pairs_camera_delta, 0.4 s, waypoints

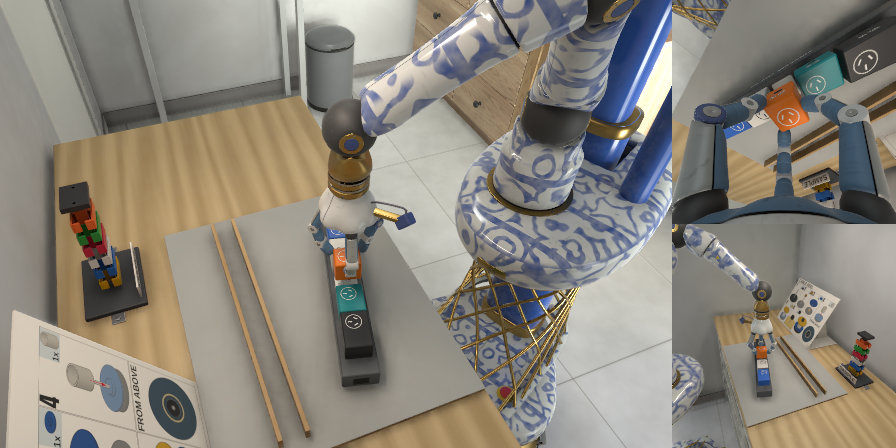R 18 49 871, 0 69 72, -81 43 -41, 45, tips 0 -31 146, 25 15 146, -27 16 146. Base. Camera 768, 0 -71 -71

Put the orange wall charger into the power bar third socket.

position x=+0 y=+13 z=+13 rotation rx=-0.1 ry=-0.1 rz=+0.0 grip=-15 thumb thumb_x=+0 thumb_y=+14 thumb_z=-5 index index_x=-15 index_y=-8 index_z=-6 middle middle_x=+17 middle_y=-11 middle_z=-7
